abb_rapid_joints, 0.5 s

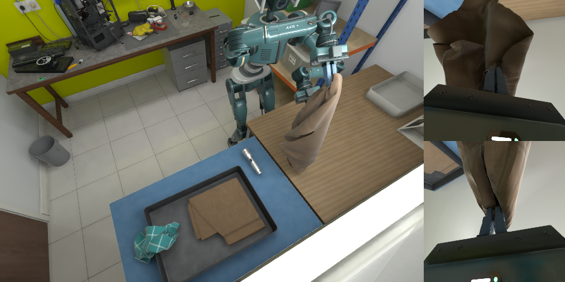R joints 133 23 -101 81 77 -87 70, 589 -142 526, 76 -24 -61, 28 96 -2, 6. L joints 71 9 -73 103 8 -85 56, 556 -70 288, 91 -19 -37, 28 93 22, 2. Torso joints 405. Base. Camera 910 -745 1021, -50 21 -84, 44 90 -4
T_ROB_R: MoveAbsJ [132.6,23.1,-100.6,81.3,77.2,-87.1,70.0], vmax, fine, tool0;
T_ROB_R: g_MoveTo 5.6;
T_ROB_L: MoveAbsJ [70.7,9.0,-73.3,103.4,8.3,-85.0,56.0], vmax, fine, tool0;
T_ROB_L: g_MoveTo 2.4;
Set_torso [405.2];
Set_base [0.0,0.0,0.0];

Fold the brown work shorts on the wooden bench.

T_ROB_R: MoveAbsJ [129.9,28.8,-95.4,83.2,84.5,-81.7,54.9], vmax, fine, tool0;
T_ROB_R: g_MoveTo 4.5;
T_ROB_L: MoveAbsJ [78.8,20.3,-71.3,108.5,29.9,-83.6,34.8], vmax, fine, tool0;
T_ROB_L: g_MoveTo 0.1;
